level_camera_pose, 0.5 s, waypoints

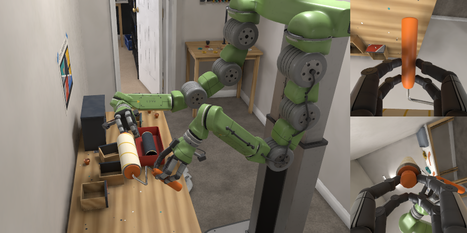R -147 597 974, 24 0 -97, 32 94 8, 27, tips 18 -19 145, 18 23 147, -18 5 140, -18 -6 140. L -34 698 884, -60 79 -15, 23 -1 -97, 21, tips 18 18 146, 18 -19 146, -18 -19 146, -18 18 146. Base. Camera 938, 1 48 88, 100 -1 0
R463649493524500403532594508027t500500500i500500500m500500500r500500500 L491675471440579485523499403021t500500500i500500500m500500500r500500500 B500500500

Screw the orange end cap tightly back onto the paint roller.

R463650493524499403525597505030t500499500i500501500m500501500r500499500 L491674471440579486523500403006t500477489i501534482m499536480r501463478 B499500500
